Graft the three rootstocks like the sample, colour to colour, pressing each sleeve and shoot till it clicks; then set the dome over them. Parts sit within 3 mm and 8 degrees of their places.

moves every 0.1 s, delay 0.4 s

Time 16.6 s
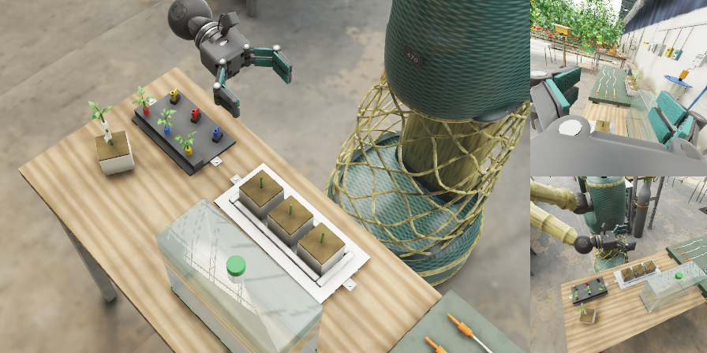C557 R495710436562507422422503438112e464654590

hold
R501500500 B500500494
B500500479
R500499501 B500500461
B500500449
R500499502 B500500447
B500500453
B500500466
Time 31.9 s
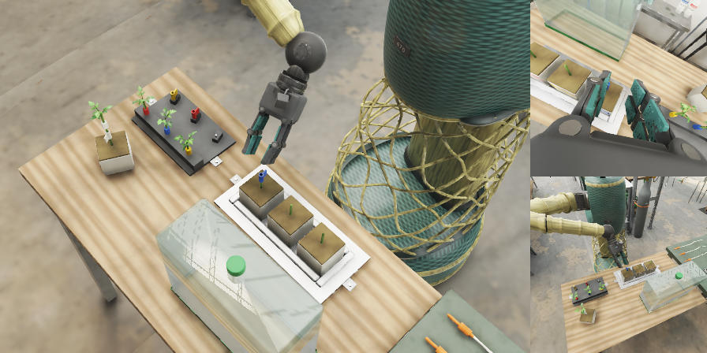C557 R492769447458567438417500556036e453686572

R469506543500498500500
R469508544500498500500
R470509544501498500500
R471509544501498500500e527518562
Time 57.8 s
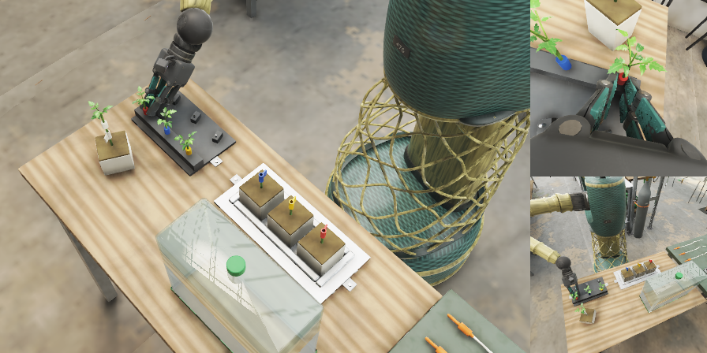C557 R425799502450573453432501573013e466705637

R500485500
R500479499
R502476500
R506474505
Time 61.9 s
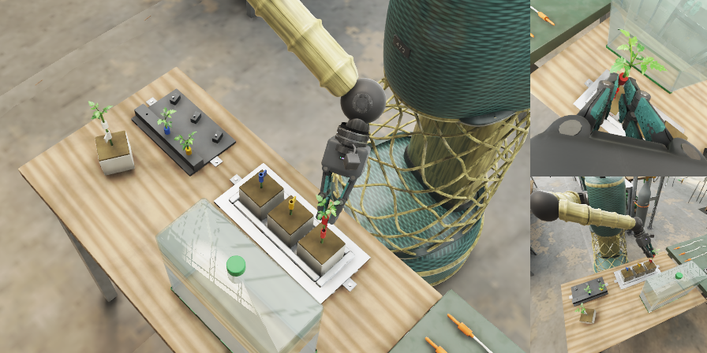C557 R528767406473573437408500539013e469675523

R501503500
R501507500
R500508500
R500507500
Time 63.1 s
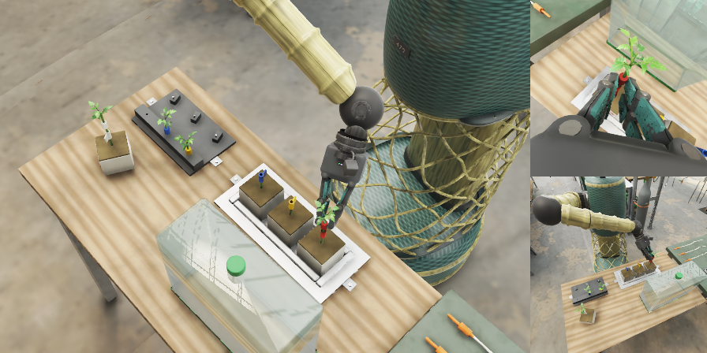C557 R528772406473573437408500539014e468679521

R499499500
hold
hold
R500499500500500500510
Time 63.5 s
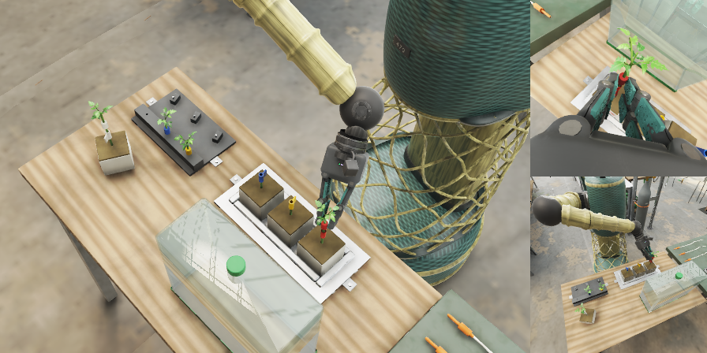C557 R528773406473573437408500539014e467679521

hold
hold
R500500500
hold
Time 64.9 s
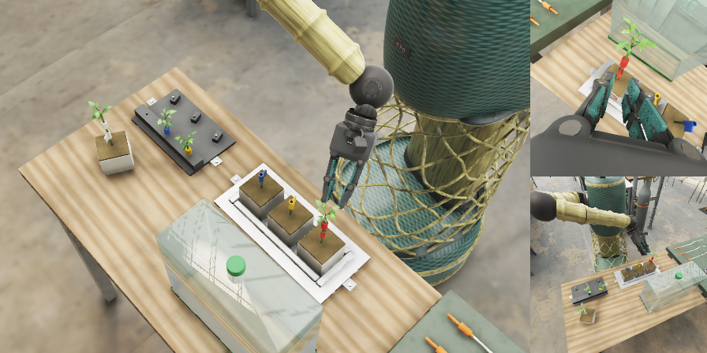C557 R533768419472573438409500542024e467674526

R458510532501507500500
R455511530501507500500
R453511529501507500500
R452511530500507500500
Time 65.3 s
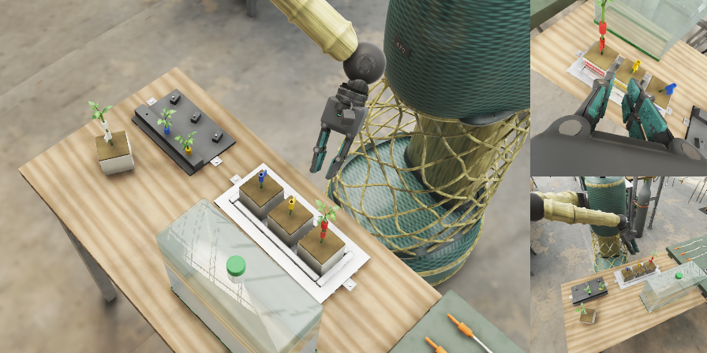C557 R526770437467573440413500549024e462675541

R453511531500507500500
R454512530500507501500
R454512529501507501500
R455512529501507500500
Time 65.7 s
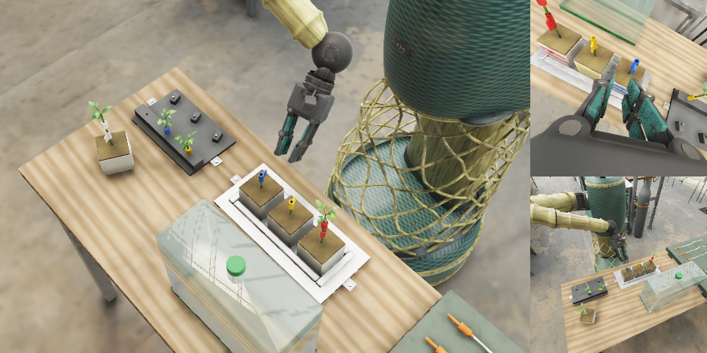C557 R506775450461573444418500558024e456679563

R456512528500507500500
R457513527500506500500
R460514524500505500500
R466514516500504501500
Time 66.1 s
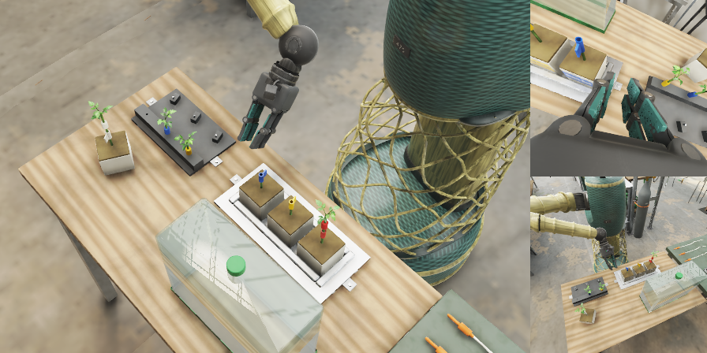C557 R486780464455573448424500565024e454685585

R475512508501503501500
R486508503
hold
hold
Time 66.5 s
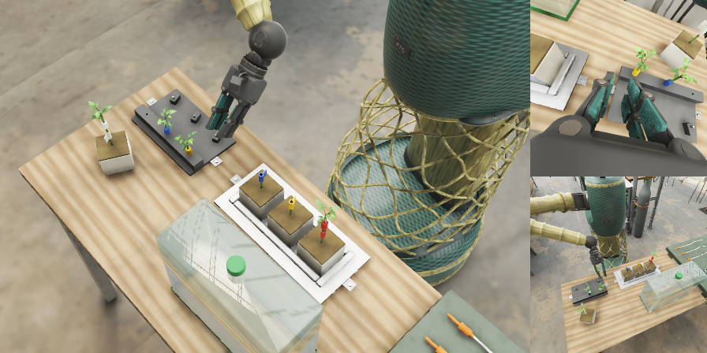C557 R468786475452573452430501572024e456690604

hold
hold
hold
R501499499
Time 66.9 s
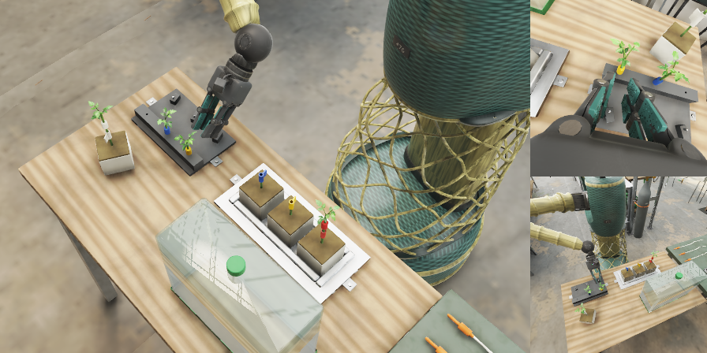C557 R460789478450573454432500573024e456692607

hold
hold
R501500499
hold
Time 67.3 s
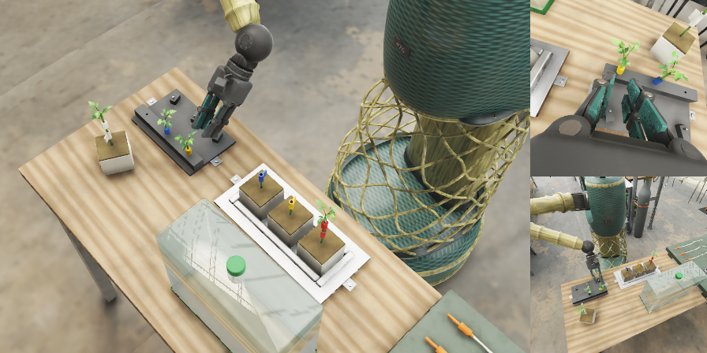C557 R461789478450573454432500574024e456692606

hold
R494509494
R487517488
R485520486
R488516488
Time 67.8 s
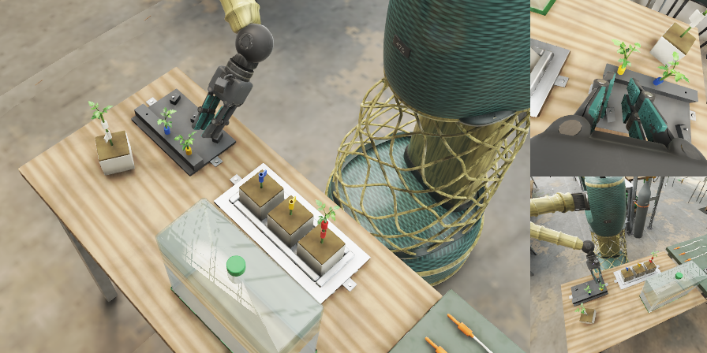C557 R461789478450573454432500574024e456692606

R492512491
R494508493
R497505497
hold
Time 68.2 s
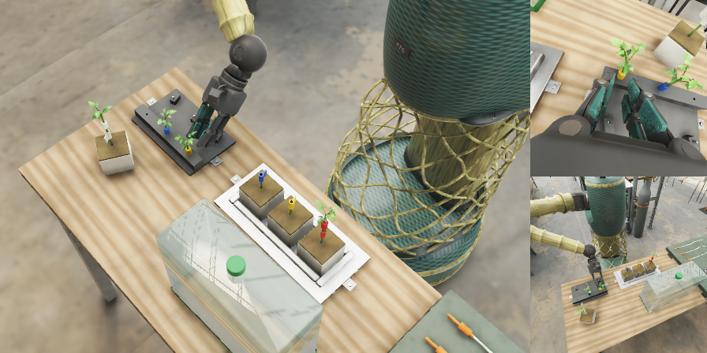C557 R456795473450573454432500574024e454695601

hold
R500500500500500500489
hold
hold
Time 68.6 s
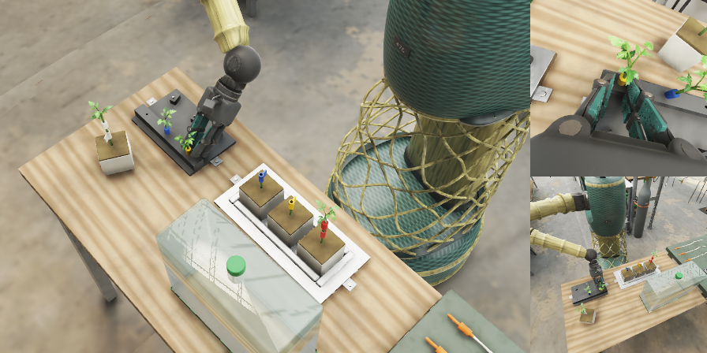C557 R454799471450573454432500574024e453698598

hold
hold
hold
R500493499
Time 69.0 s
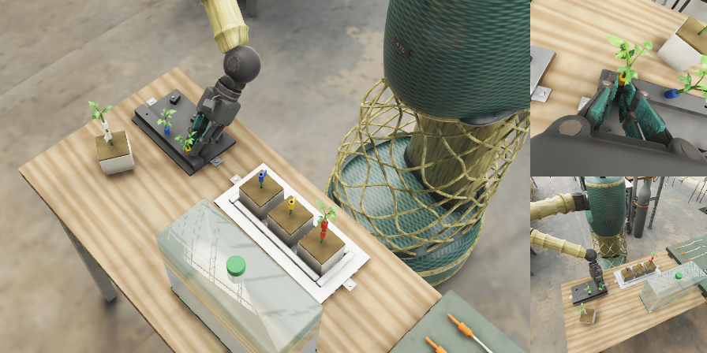C557 R454799471450573454432500574013e453698598

R500485499
R500478500
R501476501
R506474505
R512473508
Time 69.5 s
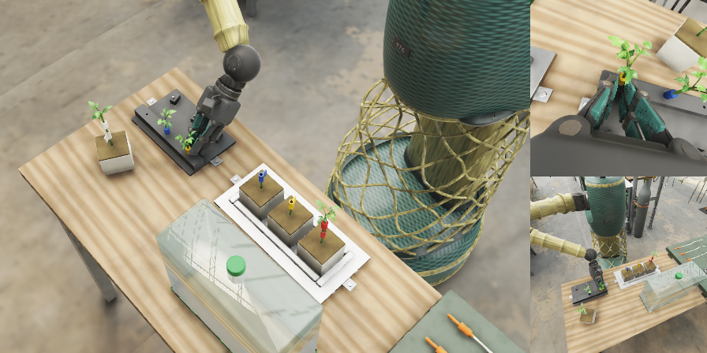C557 R454797471450573454432500574013e453698598

R519470500500498500500
R524468488500496500500
R530472477500495500500
R535478471500495500500e499484470
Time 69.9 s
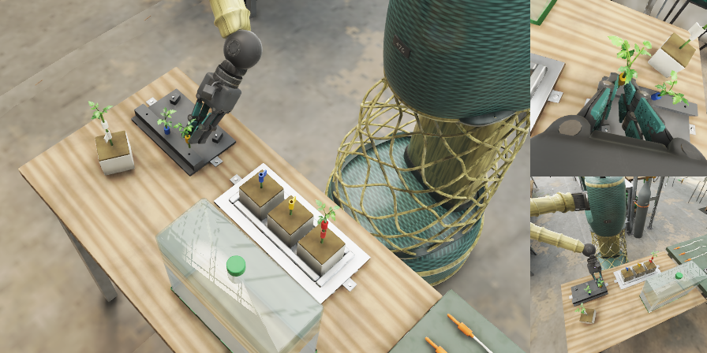C557 R455787472450573454432500573013e455691602

R536483469500494500500
R536486468500493500500
R536488467500493500500
R537489466500493500500
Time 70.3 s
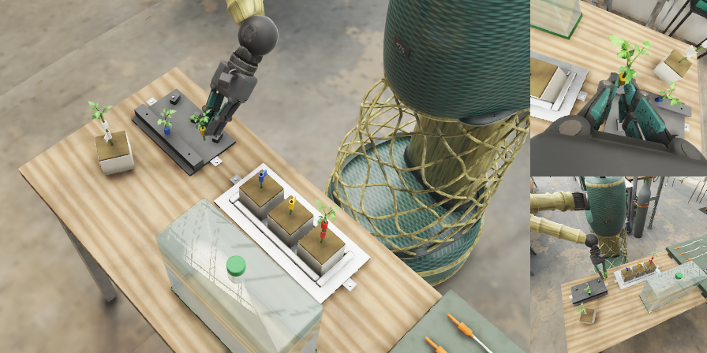C557 R466774466453573451428500570013e458682599

R536491465500493500500
R537492465500493500500
R537494466500493499500
R537495466499493499500
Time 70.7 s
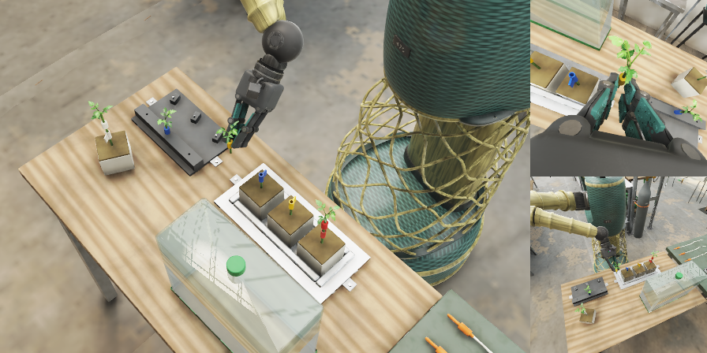C557 R482768452457573447422500562013e457676583

R536498466499494500500
R535500467500495500500
R528504474500496500500
R518506482499497500500
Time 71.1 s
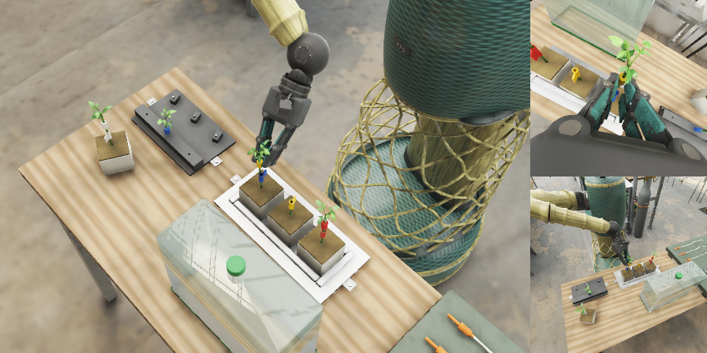C557 R498765437463574443416500554013e460671563

R508504492
hold
hold
hold
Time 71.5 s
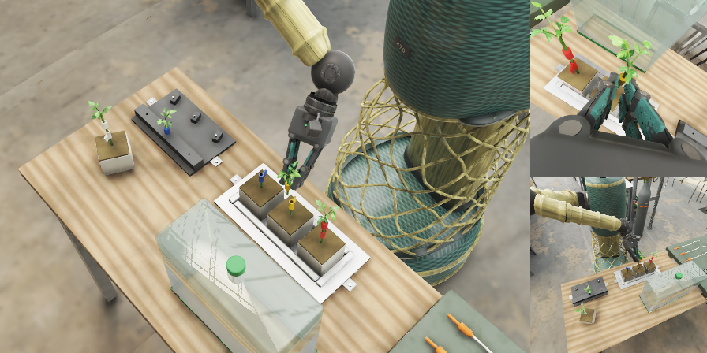C557 R511766425467573441413500549013e463670545

hold
R500501501
hold
hold
hold
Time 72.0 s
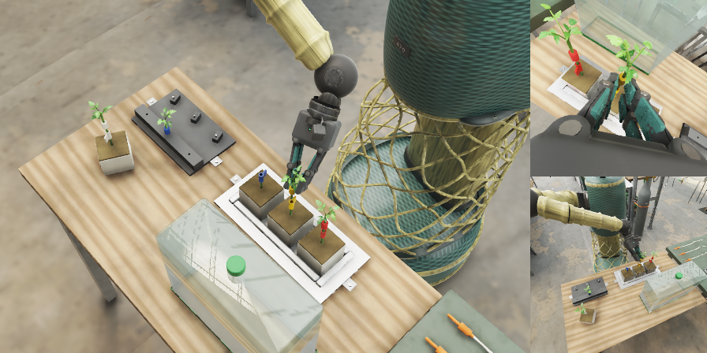C557 R512766423467573440412500548013e463671542

R500503500
R500507499
R500508499
R500507499
R500506500
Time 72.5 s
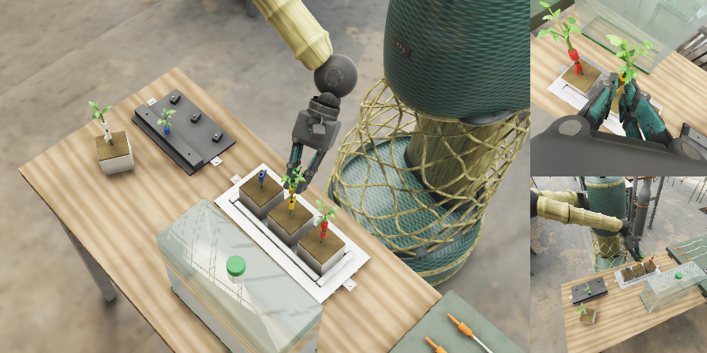C557 R512767424467573440412500548013e463671542

R500507500
R500507500
R500507500
hold
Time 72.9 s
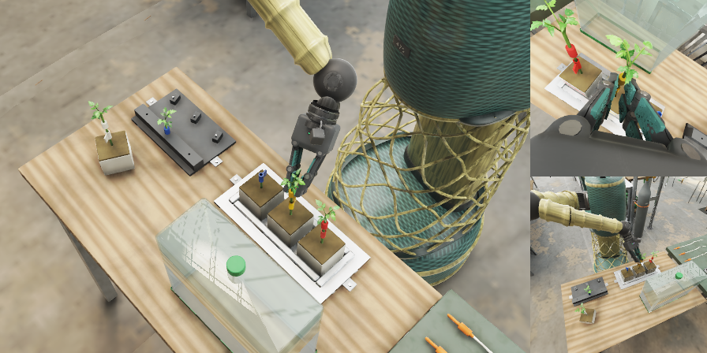C557 R512770423467573440412500548014e462673541

hold
hold
R500500500
R500499500
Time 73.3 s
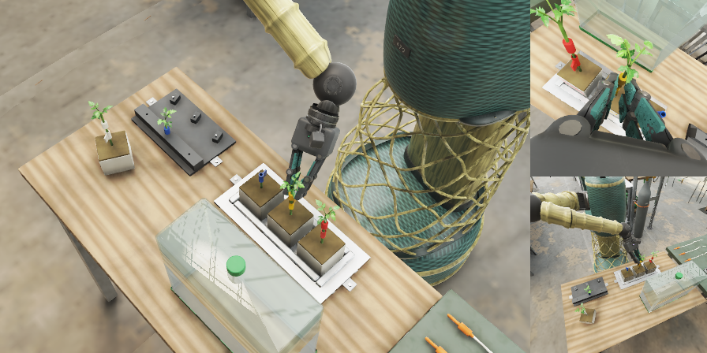C557 R512772423467573440412500548014e462676540

hold
hold
R500499500500500500510
hold
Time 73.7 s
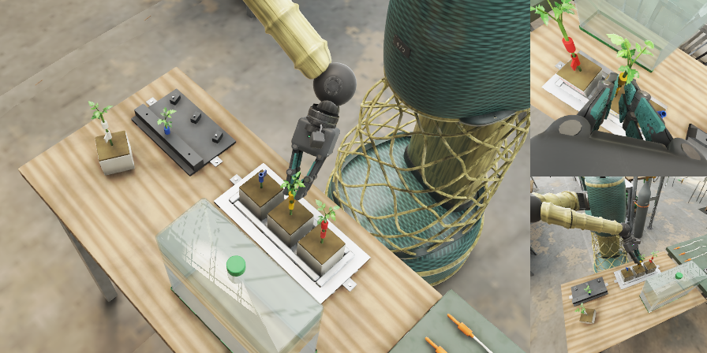C557 R512773424467573440412500548014e462676540

R500500500
hold
hold
hold
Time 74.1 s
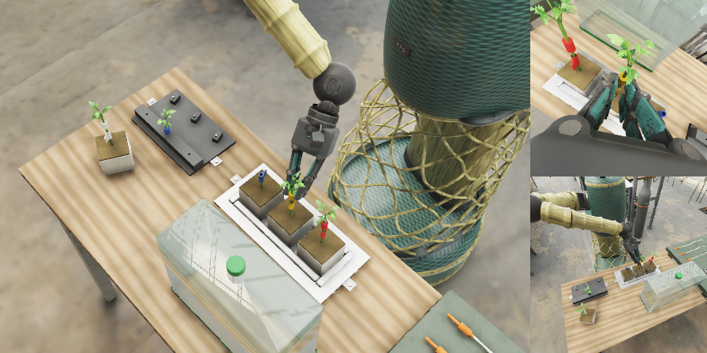C557 R512772423468573440412500548018e462675540

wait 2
R504493505
R507487512
R508488525500502500500
R505494536500503500500
R494500540500504500500
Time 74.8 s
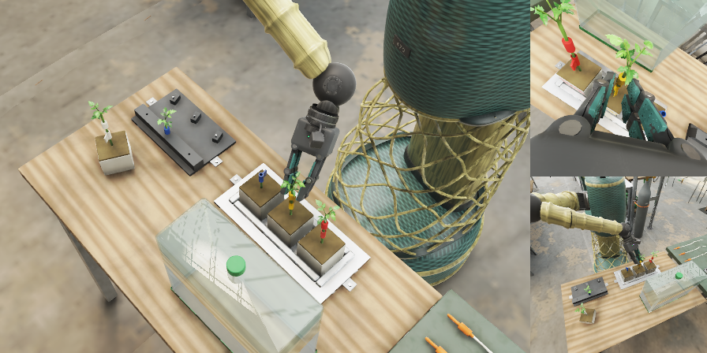C557 R512772424468573440412500548024e462676540

R481504540501504500500
R471507538501504500500
R465508536500505500500
R461510535500505500500
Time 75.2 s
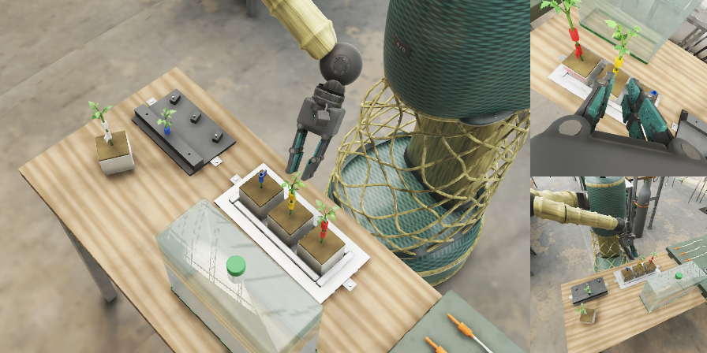C557 R514768436466573441414500550024e462672547

R459510535501505500500
R457511535501506500500
R457511536500506500500
R458511537500506500500
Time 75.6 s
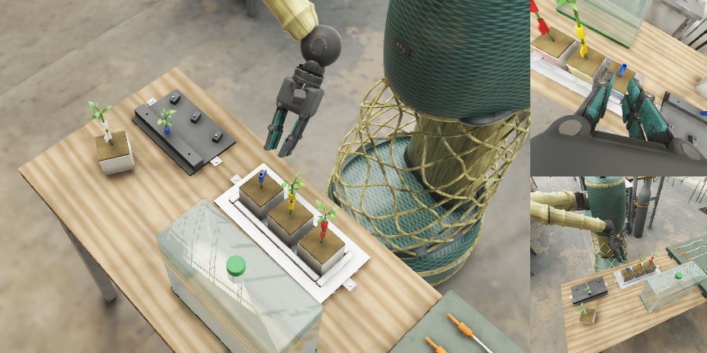C557 R501771452462573443417500556024e458674567

R460512539500506500500
R461512537500505501500
R460512535501505501500
R461512532501505500500
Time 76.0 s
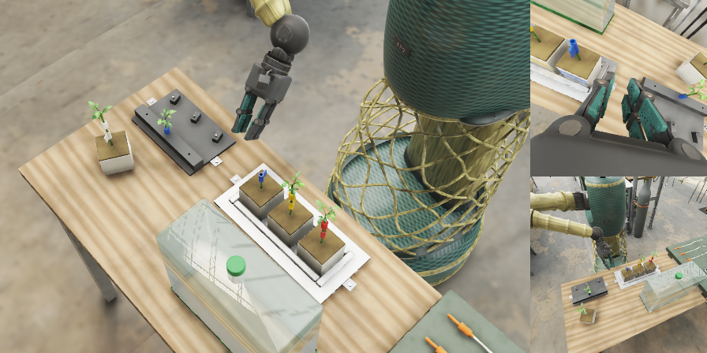C557 R483776468458573446422501562024e457680591

R462513530500505500500
R464513525500505500500
R465513520501504500500
R471512509501503500500
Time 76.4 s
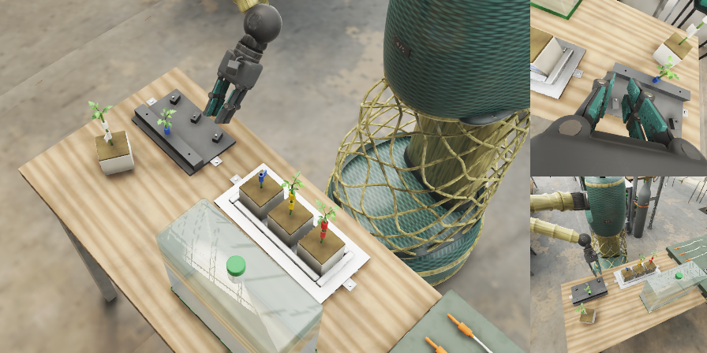C557 R466781483454573450427500568024e460687614

R478509500500503501500
R488505497
hold
R501499500500500500500
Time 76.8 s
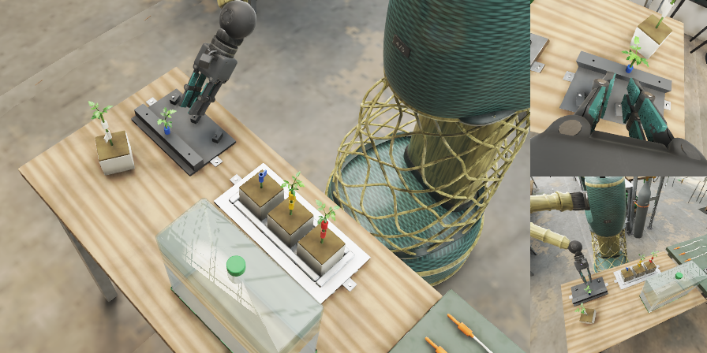C557 R450787494451573453431500572024e464692628

hold
R499501499
R494509494
R489517489
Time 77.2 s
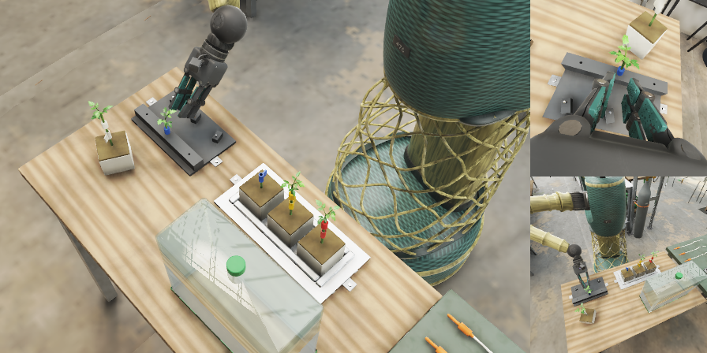C557 R446789493450573454432500573024e463694627

R487519487
R489517488
R492513492
R494509494
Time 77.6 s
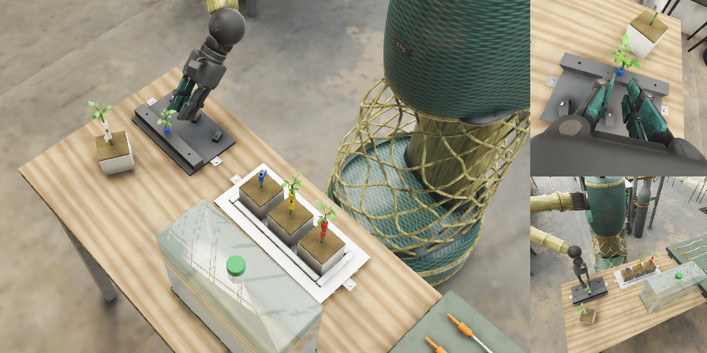C557 R444791492450573454432500574024e462694626

hold
R499501499
hold
R501500500500500500489
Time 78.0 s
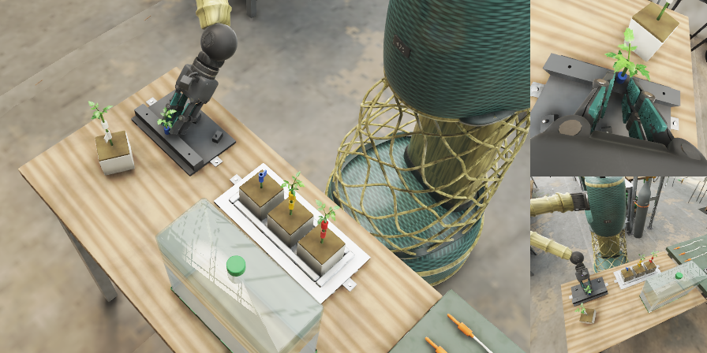C557 R439798487450573454432500573024e459698619

hold
hold
hold
R500499499
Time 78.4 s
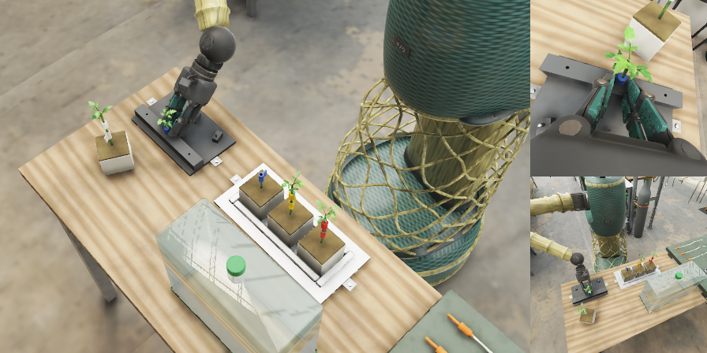C557 R439799487450573454432500573024e458698618

hold
hold
hold
R500500500
R500499500
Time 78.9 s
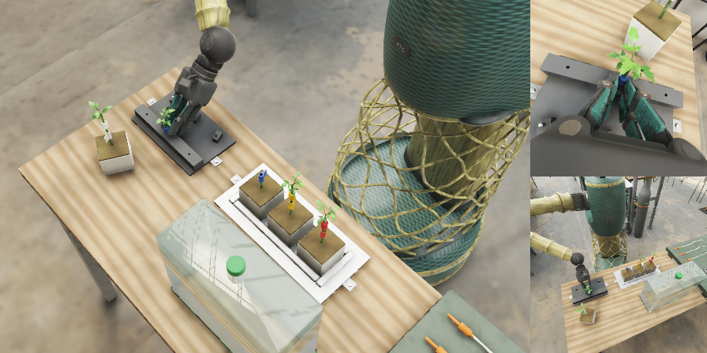C557 R439799487450573454432500573013e458698618

R500493500
R501486500
R501479500
R502476501
R506473505
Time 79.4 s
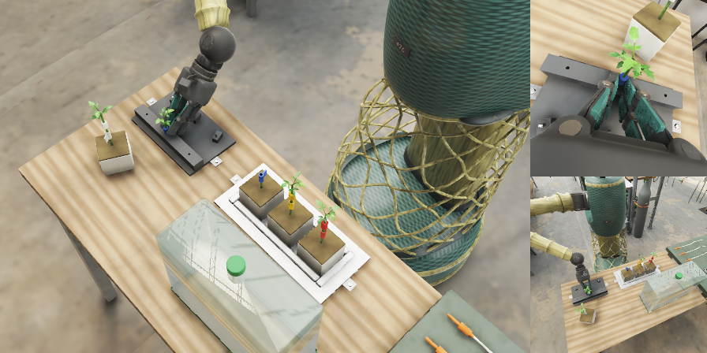C557 R439799487450573454432500573013e458698618

R513473507
R523474496500499500500
R532476481500497500500e499484484
R538480469501496500500e493485471
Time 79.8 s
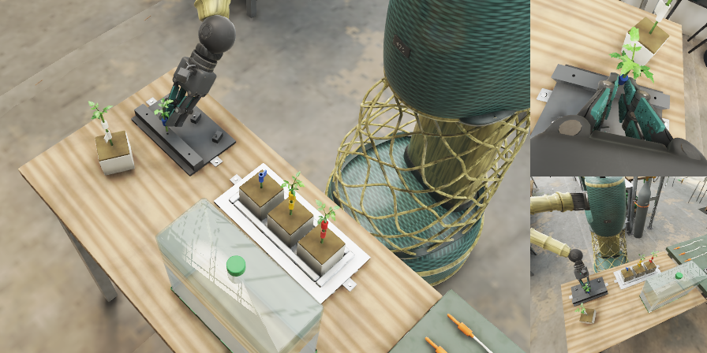C557 R440790487450573454432500573013e460693620

R540482466501496500500e492484463
R540484465500495500500e493482459
R540485464500494500500
R540486463500494500500
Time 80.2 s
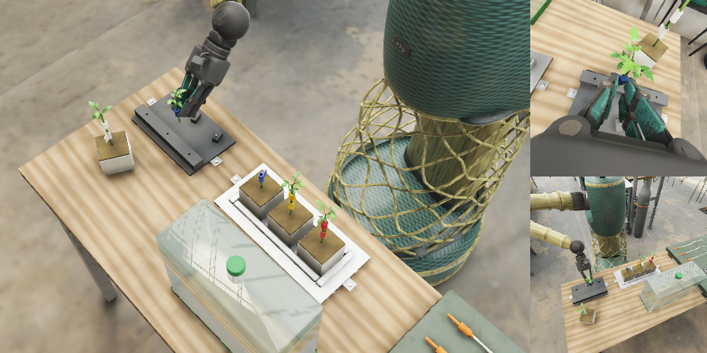C557 R450779483451573452430500571013e462687620

R540487463500495500500
R540488463499495500500
R540488463499495499500
R539490463500495499500
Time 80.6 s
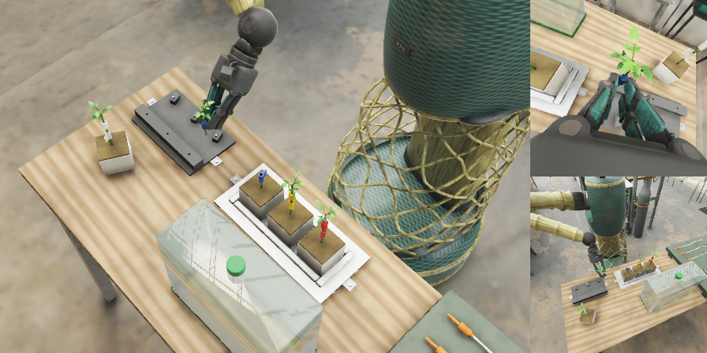C557 R467772468455573449425499566013e459679603

R538493463500495500500
R531499471500496500500
R521502480
R510502490
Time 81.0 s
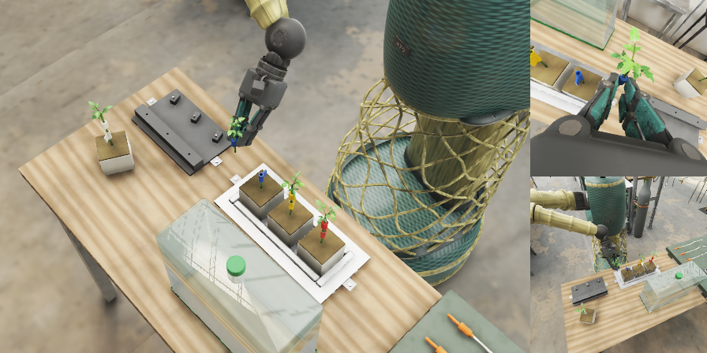C557 R485767452459573446421500561013e459672582

hold
hold
hold
R500503500
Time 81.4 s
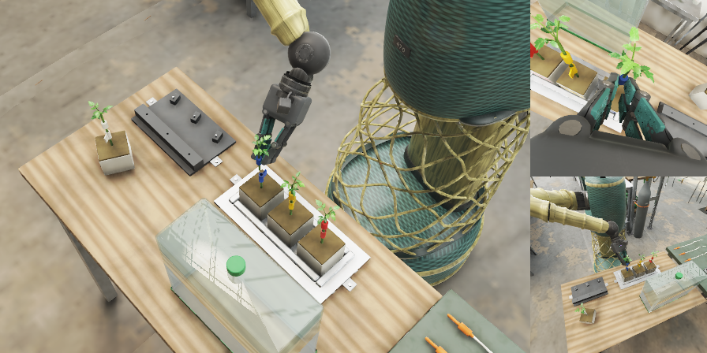C557 R496766441461573445418500557013e460669564

R500507500
R500509500
R500508501
R500507500
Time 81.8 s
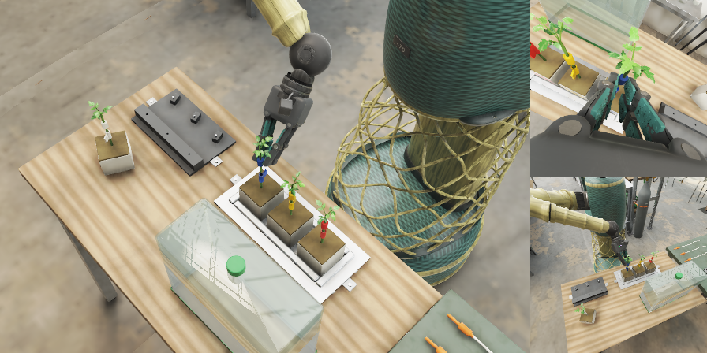C557 R496767441461573444418500557013e460669563

R500506500
R500507500
R501507500
hold
